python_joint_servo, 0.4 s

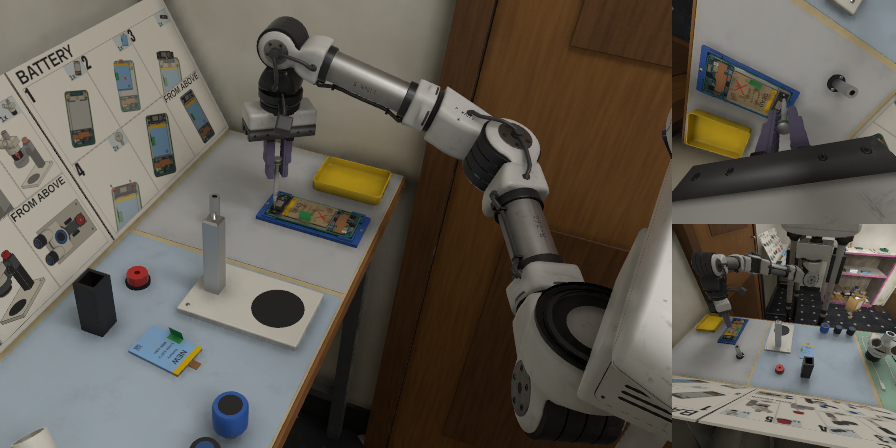R joints 61 103 -79 74 -80 104 -125, 784 -230 966, 0 0 -100, 64 77 0, 14. Torso joints 530. Base. Camera 281 562 1577, 34 -72 -61, -86 -50 10
arm.servo_j([1.068, 1.797, -1.383, 1.295, -1.400, 1.807, -2.181])
arm.gripper.move(0.014)
torso.move(0.530)
base.move(0.000, 0.000, 0.000)

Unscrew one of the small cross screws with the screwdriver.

arm.servo_j([1.060, 1.789, -1.364, 1.287, -1.417, 1.829, -2.671])
arm.gripper.move(0.000)
